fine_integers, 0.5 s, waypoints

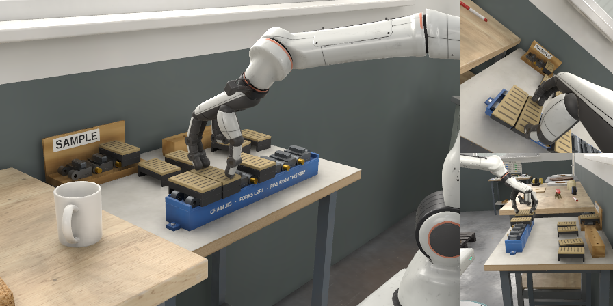R 521 167 111, 0 1 -100, 100 0 0, 61, tips 21 24 176, 33 107 178, 9 106 177, -14 57 94, -30 56 85. Base. Camera -295 1049 538, 63 -71 -32, -75 -66 2
52052,16706,11106,-22129,-22189,-187,6142,2056,2407,17587,3333,10719,17756,876,10639,17693,-1388,5735,9355,-3045,5557,8458,0,0,0

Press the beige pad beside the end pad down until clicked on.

52609,16421,11516,-22223,-22194,-17,7702,2276,1692,17714,3444,11840,17833,967,12065,17874,-1393,5699,9347,-2983,5546,8463,14,-4,-1
